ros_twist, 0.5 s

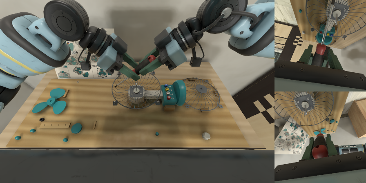R 456 -20 296, -1 72 -70, -100 -2 -1, 33. L 456 6 277, 0 -69 -73, 100 0 0, 46. Base. Head 0 55. Camera 202 0 515, 58 0 -82, 0 -100 0

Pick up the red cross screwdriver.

right_twist: {linear: {x: 0.000, y: 0.000, z: 0.000}, angular: {x: 0.00, y: 0.00, z: 0.00}}
right_gripper: {position: 0.000}
left_twist: {linear: {x: -0.005, y: 0.079, z: 0.065}, angular: {x: 0.02, y: 0.00, z: -0.02}}
left_gripper: {position: 0.046}
cmd_vel: {linear: {x: 0.000, y: 0.000}, angular: {z: 0.000}}
head: {pan: 0.00, tilt: 0.00}
